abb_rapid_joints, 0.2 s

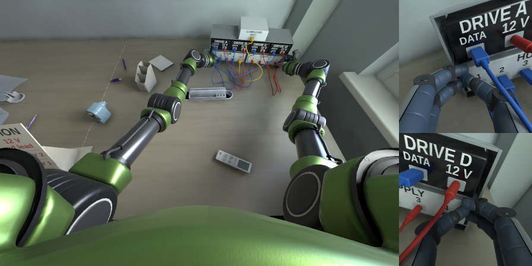R joints 31 55 43 63 -75 10, 869 -513 824, 97 -4 -25, 4 -94 32, 0, tips 0 -2 144, 12 3 144, -12 5 146. L joints -16 60 32 53 -46 23, 932 -77 823, 94 -22 -25, -29 -90 -33, 0, tips 0 -1 143, 12 -4 144, -12 -2 147. Torso joints 338. Base. Head 0 62. Camera 95 -1 1325, 47 0 -88, 0 -100 0
T_ROB_R: MoveAbsJ [31.2,54.8,42.8,63.1,-74.8,9.7], vmax, fine, tool0;
T_ROB_R: g_MoveTo 0.0;
T_ROB_R: Set_thumb [0.0,-2.2,143.7];
T_ROB_R: Set_index [11.5,2.9,144.1];
T_ROB_R: Set_middle [-11.5,5.2,145.7];
T_ROB_L: MoveAbsJ [-15.6,60.0,32.2,53.3,-45.7,23.1], vmax, fine, tool0;
T_ROB_L: g_MoveTo 0.0;
T_ROB_L: Set_thumb [0.0,-0.6,143.2];
T_ROB_L: Set_index [11.5,-4.0,144.1];
T_ROB_L: Set_middle [-11.5,-2.3,146.6];
Set_torso [338.5];
Set_base [0.0,0.0,0.0];
Set_head [0.0,61.9];

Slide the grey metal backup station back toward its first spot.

T_ROB_R: MoveAbsJ [30.5,59.1,34.1,64.0,-72.3,6.0], vmax, fine, tool0;
T_ROB_R: Set_thumb [0.0,2.0,142.4];
T_ROB_R: Set_index [11.5,3.1,144.9];
T_ROB_R: Set_middle [-11.5,2.6,144.7];
T_ROB_L: MoveAbsJ [-15.5,64.0,24.4,56.8,-43.3,18.2], vmax, fine, tool0;
T_ROB_L: Set_thumb [0.0,-3.1,142.5];
T_ROB_L: Set_index [11.5,-2.9,144.4];
T_ROB_L: Set_middle [-11.5,2.9,144.0];
Set_base [-0.3,0.1,0.0];
Set_head [-0.1,61.9];
